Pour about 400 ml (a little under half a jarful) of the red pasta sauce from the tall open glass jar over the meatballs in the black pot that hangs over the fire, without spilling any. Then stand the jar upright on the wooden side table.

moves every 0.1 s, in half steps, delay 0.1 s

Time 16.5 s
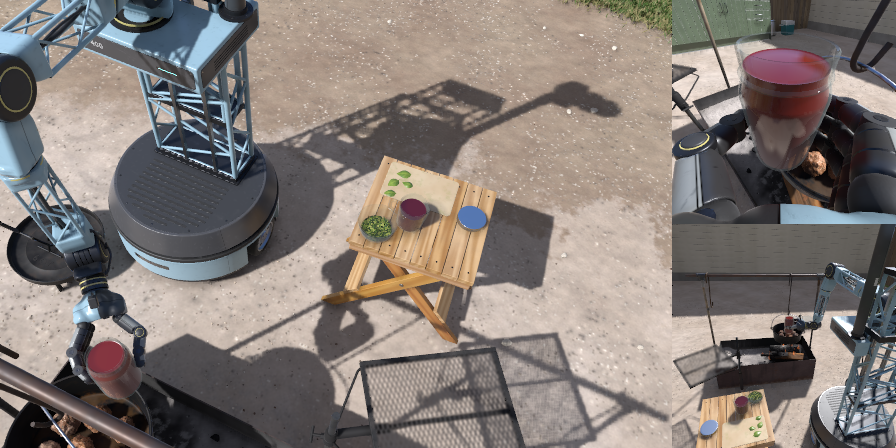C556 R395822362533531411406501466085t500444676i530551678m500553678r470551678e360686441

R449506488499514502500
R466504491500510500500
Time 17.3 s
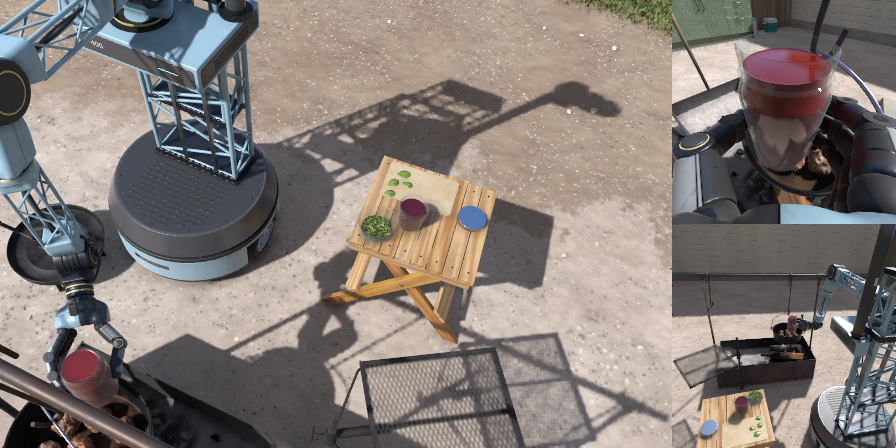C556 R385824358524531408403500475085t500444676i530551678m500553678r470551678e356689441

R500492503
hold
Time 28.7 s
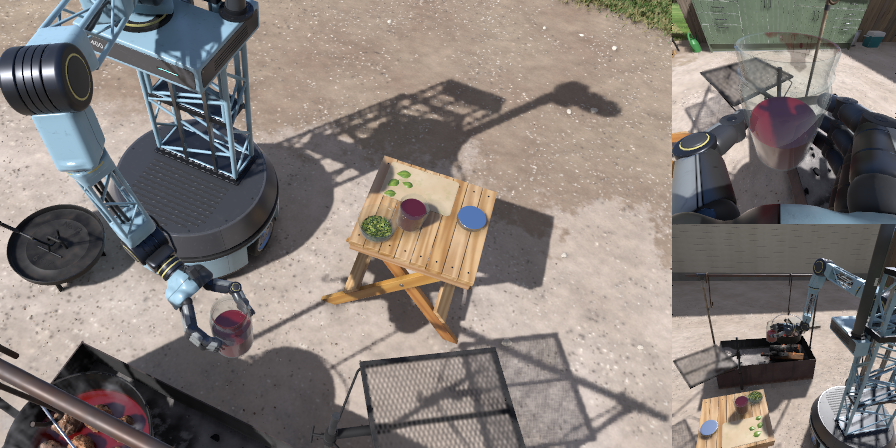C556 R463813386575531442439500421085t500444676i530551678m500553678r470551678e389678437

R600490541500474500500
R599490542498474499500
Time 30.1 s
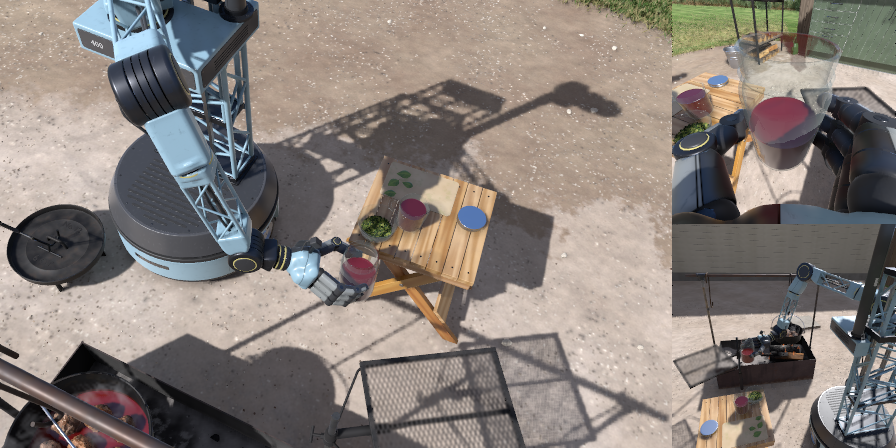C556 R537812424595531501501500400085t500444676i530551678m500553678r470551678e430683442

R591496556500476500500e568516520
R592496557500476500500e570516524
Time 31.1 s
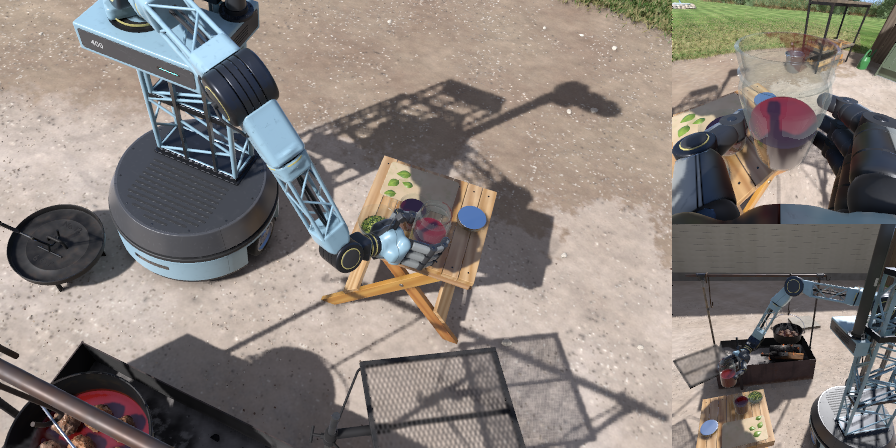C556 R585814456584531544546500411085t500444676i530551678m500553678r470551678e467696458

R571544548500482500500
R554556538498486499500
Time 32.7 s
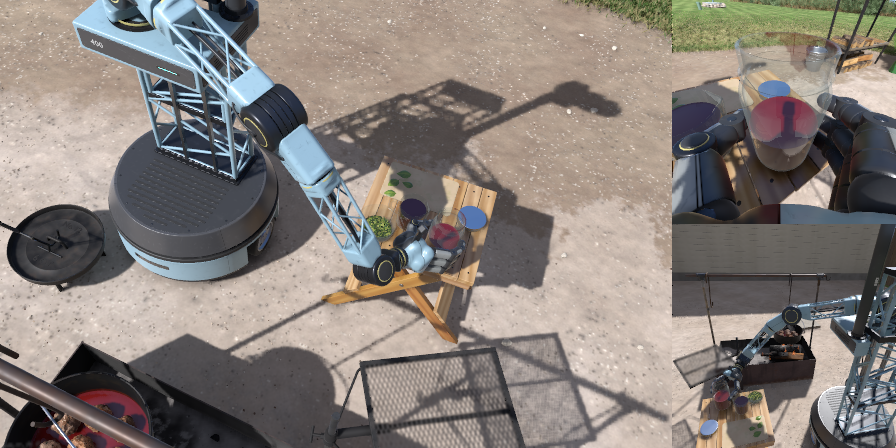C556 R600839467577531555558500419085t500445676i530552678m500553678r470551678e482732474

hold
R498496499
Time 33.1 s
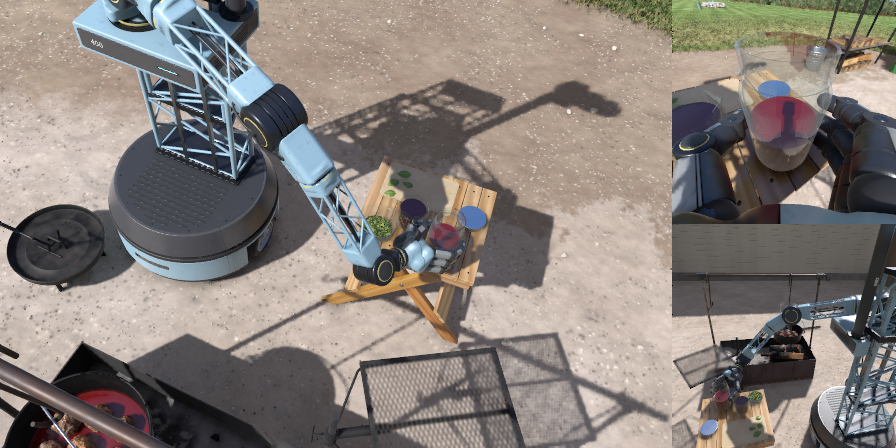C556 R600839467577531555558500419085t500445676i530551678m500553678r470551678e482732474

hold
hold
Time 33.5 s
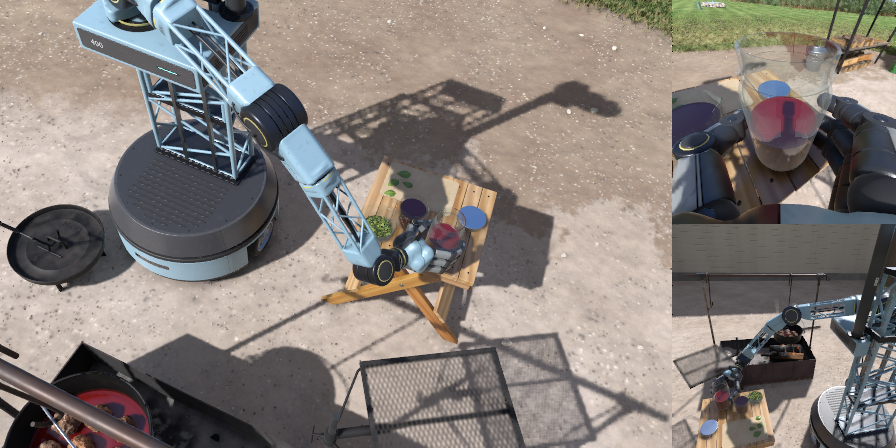C556 R600839467577531555558500418085t500444676i530551678m500553678r470551678e482732474

hold
hold
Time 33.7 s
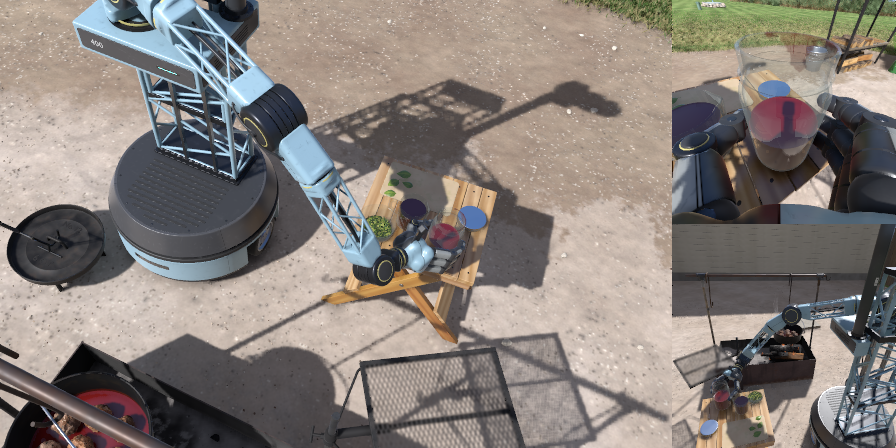C556 R600839467577531555558500418085t500444676i530551678m500553678r470551678e482732474

R500498500t500527496i500485499m500484499r500485499
Rt500512499i500496500m500495500r500496500
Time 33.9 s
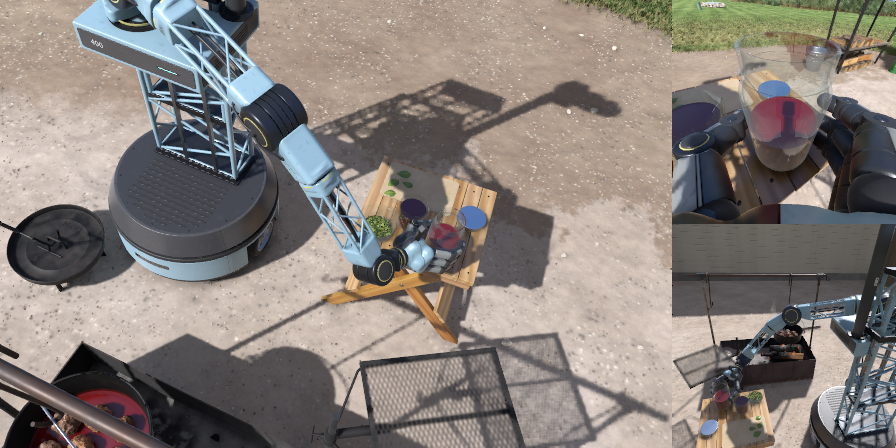C556 R600839467577531555558500418085t500444676i530551678m500553678r470551678e482732474

Rt500496500i500508500m500506500r500508500
Rt500491500i500511500m500509500r500511500
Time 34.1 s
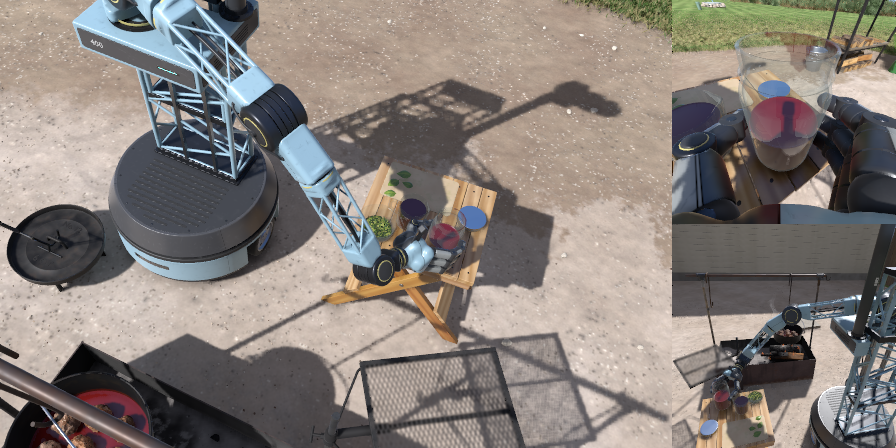C556 R600839467577531555558500418087t500444676i530552678m500554678r470552678e482732474

Rt500490500i500511500m500510500r500512500
Rt500492500i500506500m500506500r500506500
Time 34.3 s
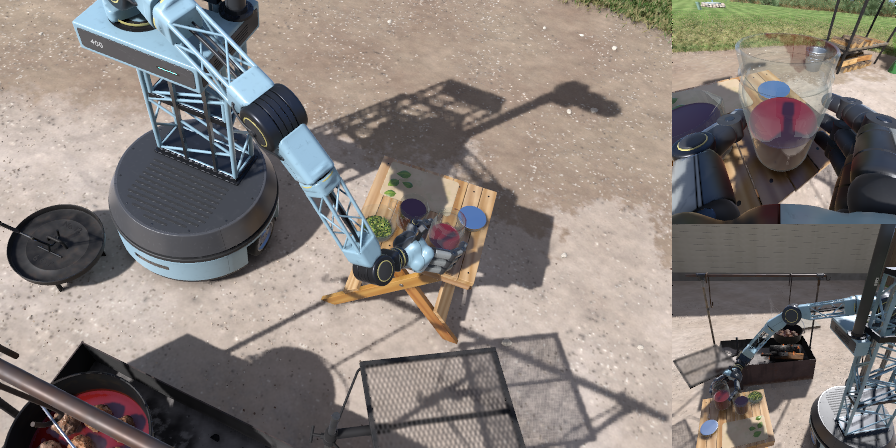C556 R601838467578531555558500418097t500439676i530560678m500559678r470559678e482732474

Rt500497500i500501500m500502500
R499500502r500499500
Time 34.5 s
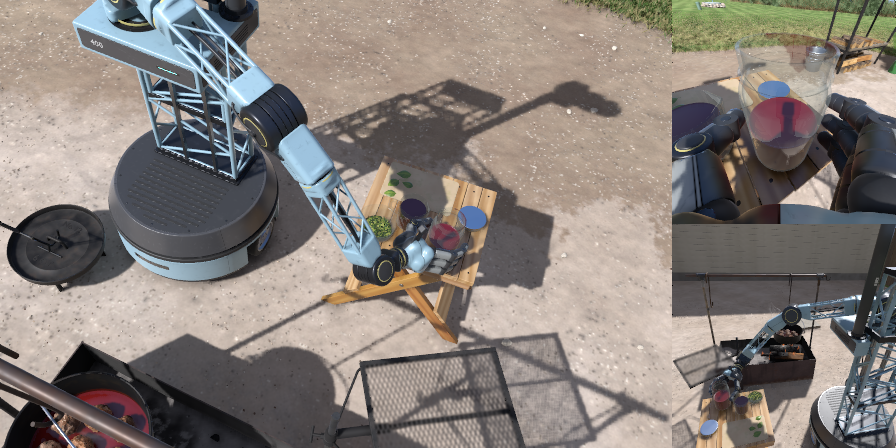C556 R600838467578531555558500418105t500435676i530563678m500563678r470563678e482732474

Rt500501500
hold
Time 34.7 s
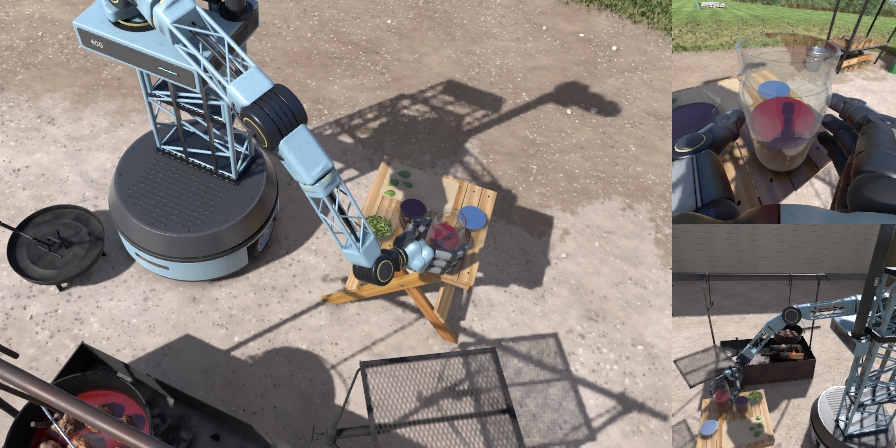C556 R600838467577531555558500418105t500435676i530563678m500563678r470563678e482732474

R492498497
R483494489
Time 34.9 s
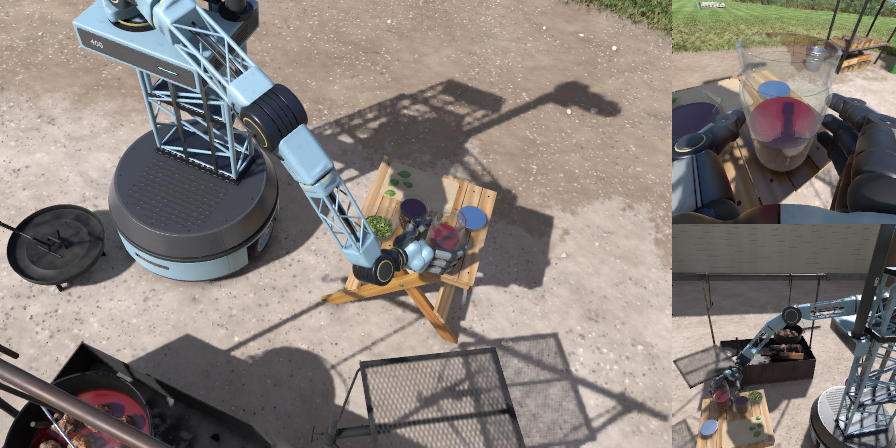C556 R600838467577531555558500418104t500435676i530563678m500563678r470563678e482732474

R467486477
R453478469
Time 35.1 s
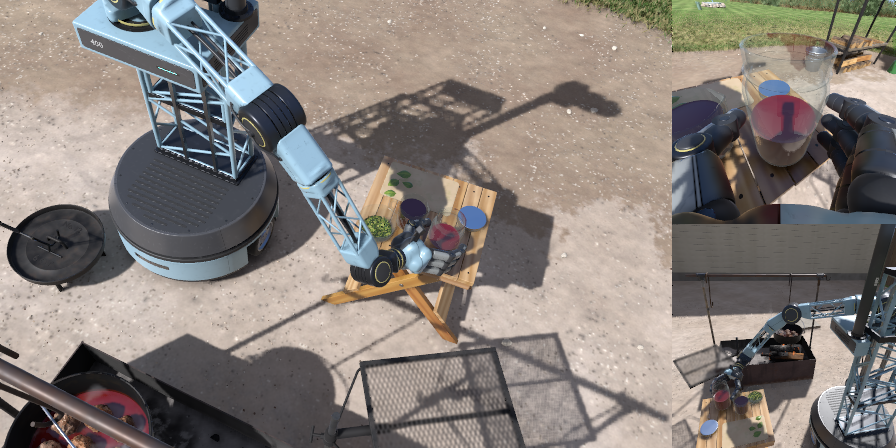C556 R598838465578531555558500418104t500435676i530563678m500563678r470563678e481731473

R440470460
R429464452
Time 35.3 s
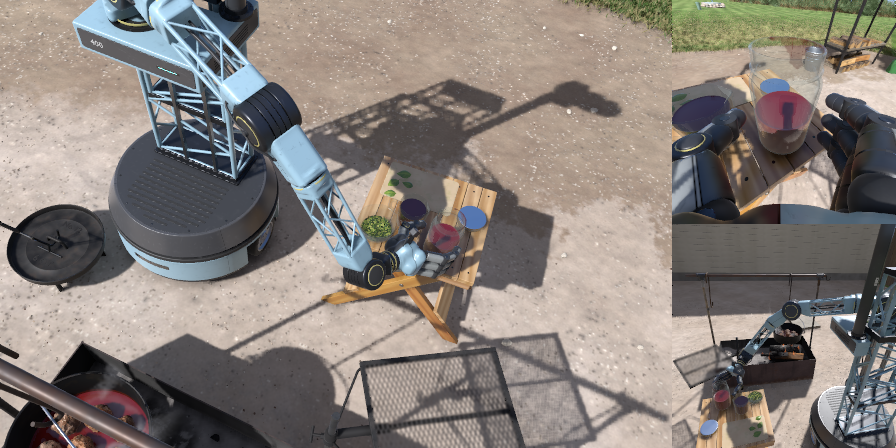C556 R593835462578531555558500418104t500435676i530563678m500563678r470563678e479727469

R429464452e467452464
R436468455e474458475
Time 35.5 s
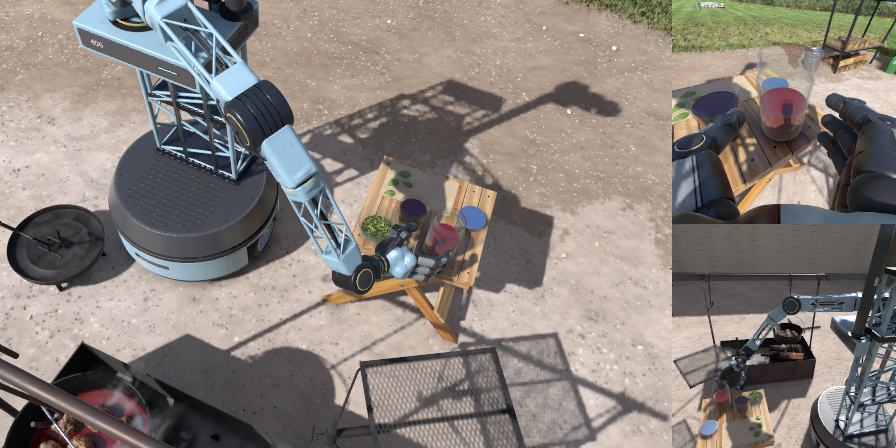C556 R585831456578531554557500418104t500435676i530563678m500563678r470563678e475721465

R452474467
R464482477
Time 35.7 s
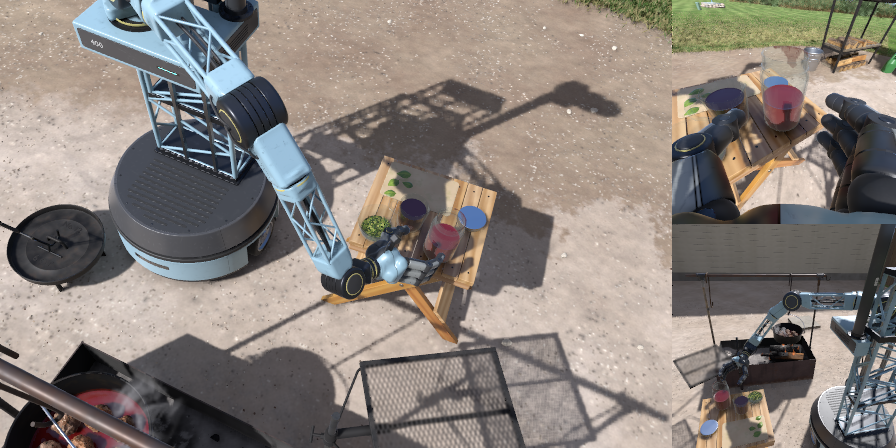C556 R579828452578531554557500418104t500435676i530563678m500563678r470563678e472717461

R478488486
R491496495
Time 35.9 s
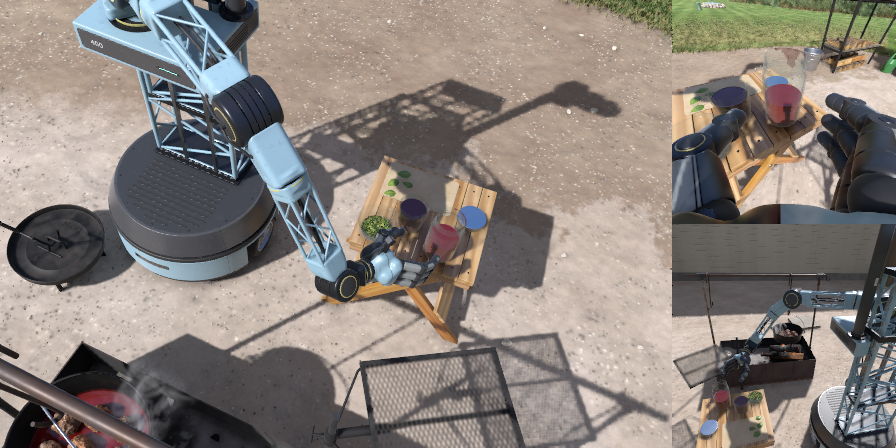C556 R575826449578531555558500418104t500435676i530563678m500563678r470563678e469713459

hold
hold
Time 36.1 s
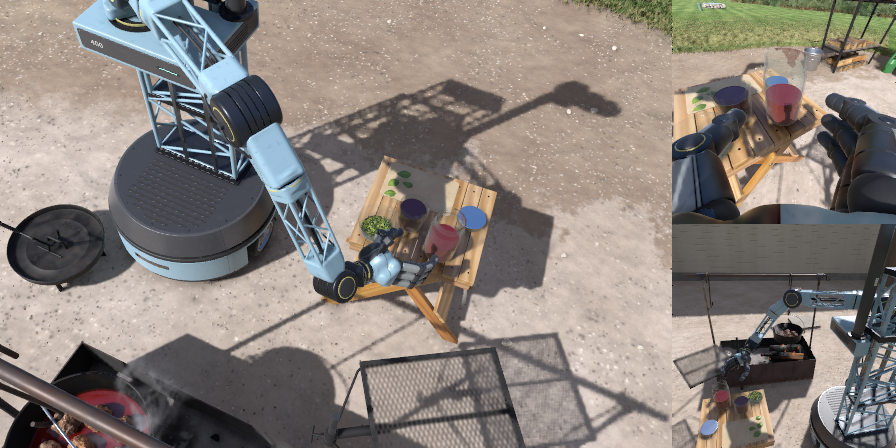C556 R575826449578531555558500418104t500435676i530563678m500563678r470563678e469713459

hold
hold
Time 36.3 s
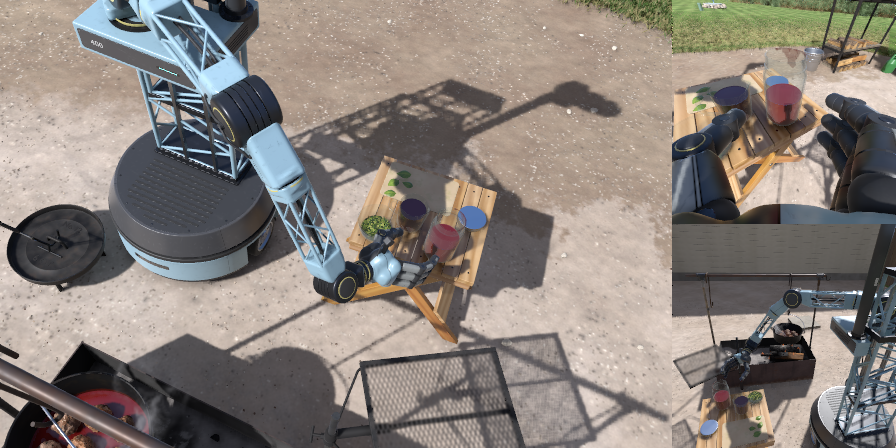C556 R575826449577531555558500419104t500435676i530563678m500563678r470563678e469714459

hold
hold
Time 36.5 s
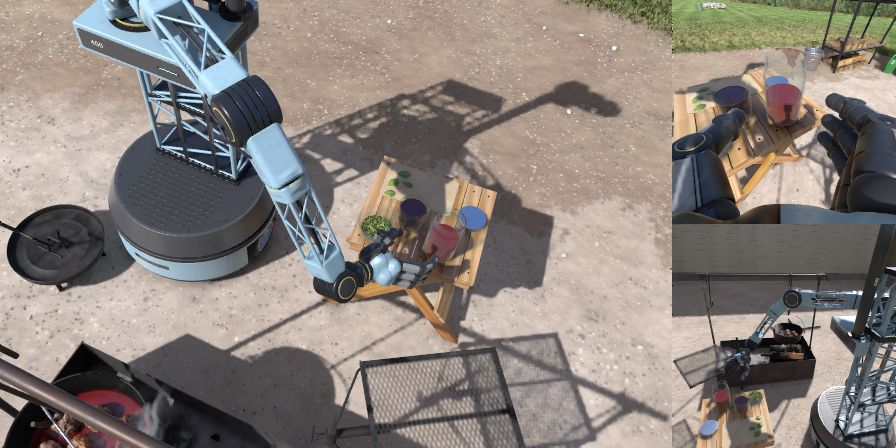C556 R575826449577531555558500419104t500435676i530563678m500563678r470563678e469714459

hold
hold
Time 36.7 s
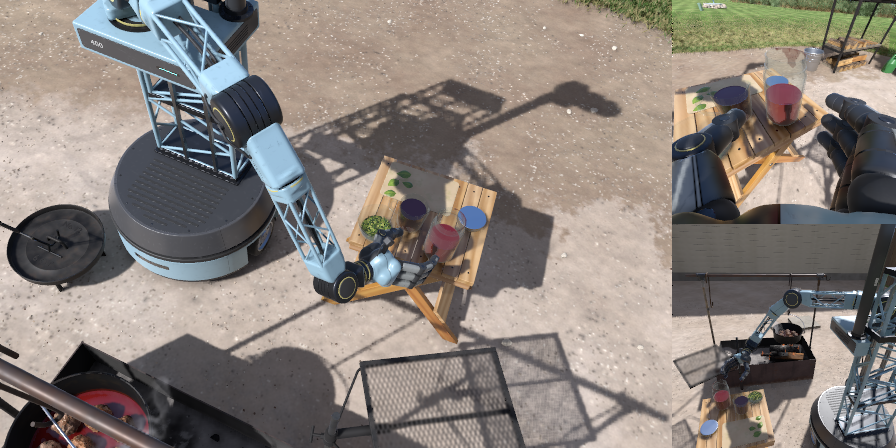C556 R575826449577531555558500419104t500435676i530563678m500563678r470563678e469714459

hold
hold
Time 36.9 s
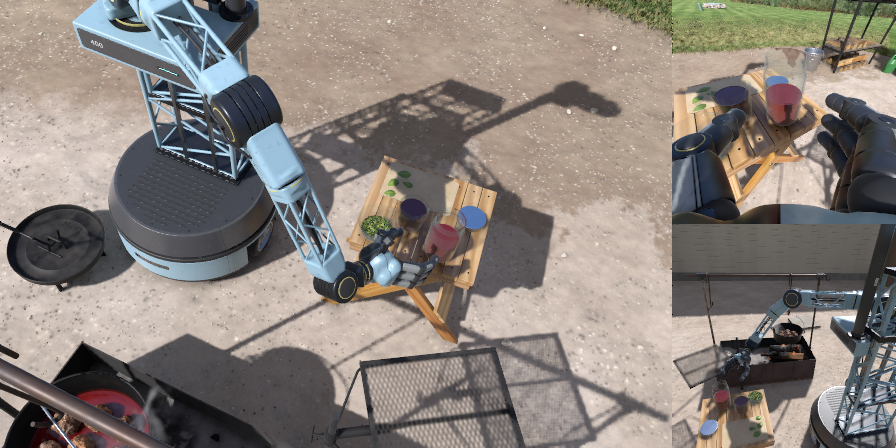C556 R575826449577531555558500419104t500435676i530563678m500563678r470563678e469714459

hold
hold
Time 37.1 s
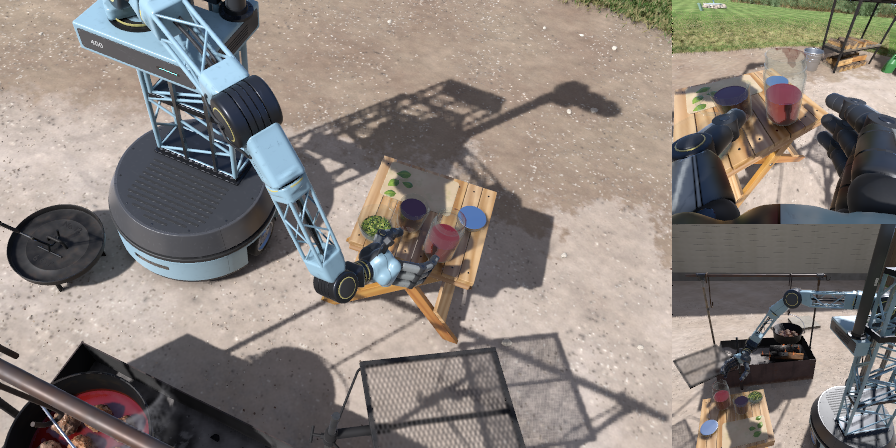C556 R575826449577531555558500419104t500435676i530563678m500563678r470563678e469714459

hold
hold
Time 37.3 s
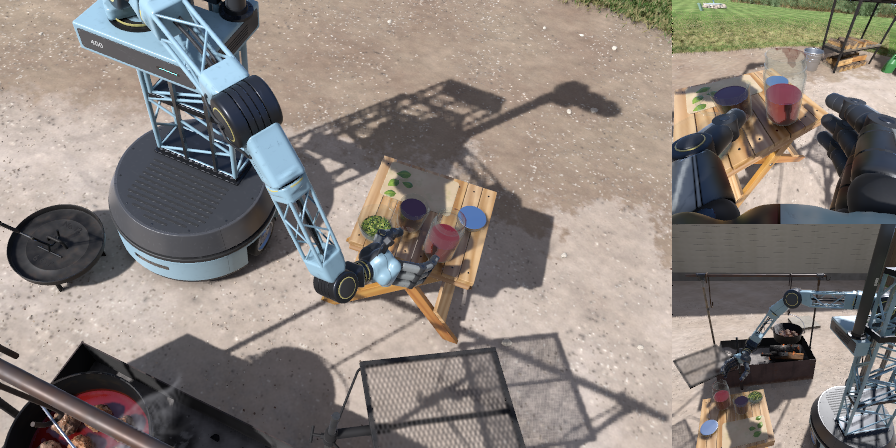C556 R575826449577531555558500419104t500435676i530563678m500563678r470563678e469714459

hold
hold
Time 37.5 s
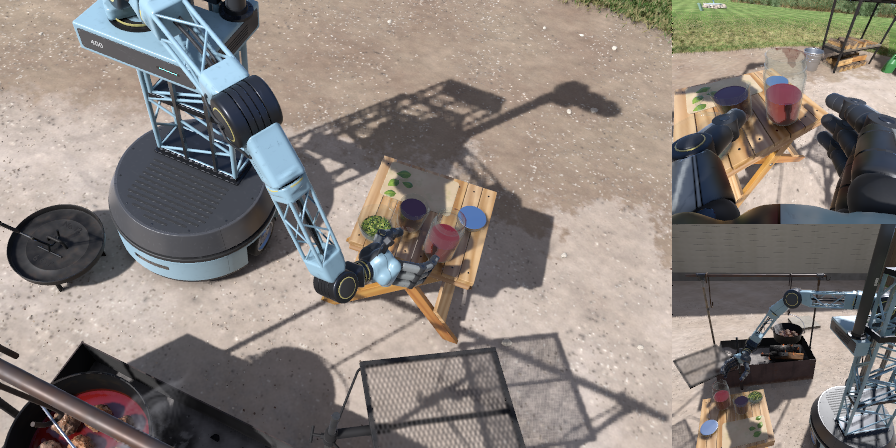C556 R575826449577531555558500419104t500435676i530563678m500563678r470563678e469714459

done
